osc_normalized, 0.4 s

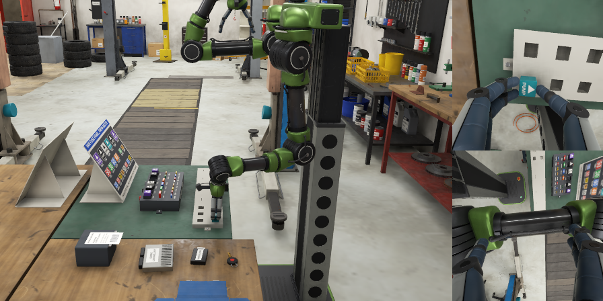R 258 -223 1500, 0 0 -100, 100 0 0, 126, tips 0 -75 146, 12 74 147, -12 74 147. L 348 265 830, 6 0 -100, 0 -100 0, 26, tips 0 22 146, 12 -21 147, -12 -21 147. Base. Camera 358 1816 1647, -3 -94 -33, -100 2 2

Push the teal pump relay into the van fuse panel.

[0.000, 0.000, 0.000, 0.000, 0.000, 0.000, -1.00, 0.000, 0.000, 0.000, 0.000, 0.000, 0.000, 0.000, 0.000, 0.000, 0.105, -0.063, 0.156, -0.042, -0.187, 0.078, 0.88, 0.000, -0.105, -0.044, 0.000, 0.083, -0.033, 0.000, 0.088, -0.030, 0.000, 0.000, 0.000]
